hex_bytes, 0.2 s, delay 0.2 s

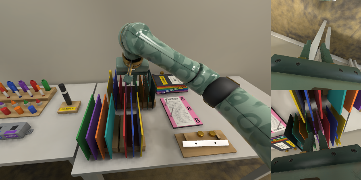R -20 276 424, -9 92 38, -99 -5 -10, 16. L -189 675 84, 18 96 24, -97 21 -13, 28. Base. Head -12 37. Camera 1336, 0 60 80, 100 0 0

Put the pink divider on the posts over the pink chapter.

7F78267FC8117F9807DAC800800800800800800BDA800800800800800
